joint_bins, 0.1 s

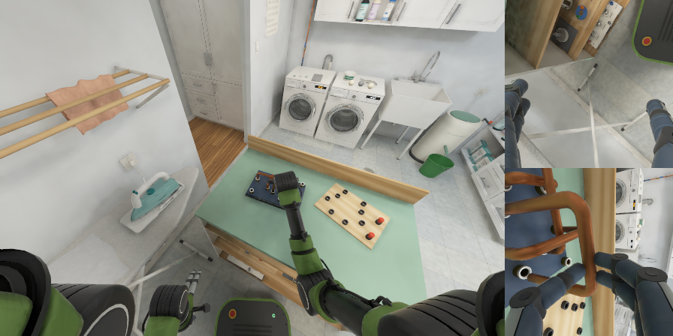R joints -16 12 108 -12 -102 33, 644 -162 1052, 81 -32 -49, 46 -18 87, 9, tips 0 -12 145, 12 13 147, -12 14 146. L joints 1 -53 141 0 -102 2, 181 225 912, 44 3 -90, -90 -5 -44, 126, tips 0 75 145, 12 -74 147, -12 -74 147. Torso joints 706. Base. Camera 111 3 1711, 68 2 -73, 4 -100 0

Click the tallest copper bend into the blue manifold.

128 128 128 128 128 128 0 128 128 128 128 128 128 128 128 128 128 128 128 128 128 128 255 128 128 128 128 128 128 128 128 128 128 128 128 128
